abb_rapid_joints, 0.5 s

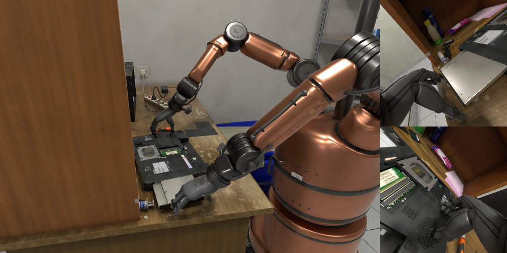R joints 27 49 22 92 81 -26 -106, 603 -273 45, -2 0 -100, 98 -17 -2, 49, tips 12 8 104, 17 69 105, 3 71 105, -10 73 102. L joints 11 55 6 86 -17 3 4, 625 133 27, -2 -29 -96, -100 6 1, 81, tips 13 10 103, 17 -89 104, 3 -89 105, -11 -90 102. Torso joints 35. Camera 803 627 483, -30 -86 -40, -94 33 0
T_ROB_R: MoveAbsJ [27.0,48.8,21.7,92.0,81.0,-26.2,-106.2], vmax, fine, tool0;
T_ROB_R: g_MoveTo 48.8;
T_ROB_R: Set_thumb [12.4,8.5,104.3];
T_ROB_R: Set_index [17.1,68.7,104.7];
T_ROB_R: Set_middle [3.1,71.0,104.6];
T_ROB_R: Set_ring [-10.1,73.4,102.3];
T_ROB_L: MoveAbsJ [10.5,55.2,6.4,86.5,-16.6,3.2,3.6], vmax, fine, tool0;
T_ROB_L: g_MoveTo 80.6;
T_ROB_L: Set_thumb [12.6,10.3,103.3];
T_ROB_L: Set_index [17.4,-88.8,104.2];
T_ROB_L: Set_middle [3.3,-89.5,105.3];
T_ROB_L: Set_ring [-10.6,-90.1,102.1];
Set_torso [35.4];

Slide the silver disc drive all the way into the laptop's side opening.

T_ROB_R: MoveAbsJ [27.0,49.5,21.5,91.7,81.5,-26.3,-106.8], vmax, fine, tool0;
T_ROB_R: g_MoveTo 52.4;
T_ROB_R: Set_thumb [12.6,7.3,104.4];
T_ROB_R: Set_index [18.1,71.4,105.2];
T_ROB_R: Set_middle [3.2,72.6,105.2];
T_ROB_R: Set_ring [-10.1,73.2,102.3];
T_ROB_L: MoveAbsJ [11.6,55.8,8.8,86.5,-16.4,3.3,3.5], vmax, fine, tool0;
T_ROB_L: Set_index [18.9,-89.4,104.2];
